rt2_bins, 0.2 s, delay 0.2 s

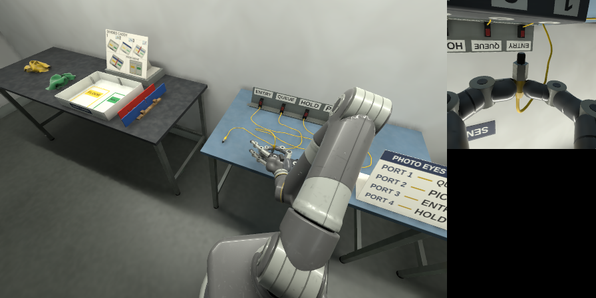R 598 -161 107, 98 -11 -16, 11 99 1, 6, tips 0 -18 157, 30 107 170, 0 12 160, -30 108 170. Base. Camera 16 149 833, 63 -6 -77, -10 -100 0

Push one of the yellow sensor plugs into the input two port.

0 127 126 124 128 127 128 255 128 128 128 128 128 128 128 128 128 128 128 128 128 128 128
